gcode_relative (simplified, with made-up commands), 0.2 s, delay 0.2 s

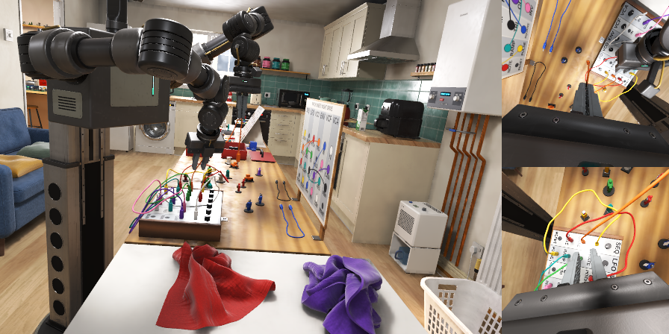R 345 56 948, -38 33 -86, 65 76 0, 19. L 426 164 1116, 6 -7 -100, -77 -64 0, 3. Base. Camera 908 -865 1215, -37 90 -23, 91 40 10

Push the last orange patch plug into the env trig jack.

T1 G91 G1 X38.6 Y13.6 Z7.4 A0.2 B-0.1 C-6.0 S33.2
T2 G91 G1 X0.0 Y0.0 Z0.0 A0.0 B0.0 C0.0 S0.2
